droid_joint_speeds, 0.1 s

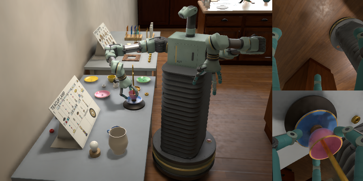R joints 81 62 -87 108 -109 110 45, 382 -293 833, -32 22 -92, -75 53 39, 73, tips 0 -42 146, 41 20 147, -41 20 147. L joints 122 42 -102 89 -110 124 -86, 504 258 1071, 0 0 -100, 0 -100 0, 142, tips 0 82 147, 71 -41 147, -71 -41 147. Torso joints 279. Base. Camera 1780 495 1704, -78 -42 -47, -46 89 -3

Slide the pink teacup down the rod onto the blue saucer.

[-0.03, 0.00, 0.00, 0.01, -0.01, -0.03, 0.02, 0.59, 0.000, 0.000, 0.000, 0.000, 0.000, 0.000, 0.000, 0.000, 0.000, 0.00, 0.00, 0.00, 0.00, 0.00, 0.00, 0.00, 0.00, 0.000, 0.000, 0.000, 0.000, 0.000, 0.000, 0.000, 0.000, 0.000, 0.000, 0.000, 0.000, 0.00]
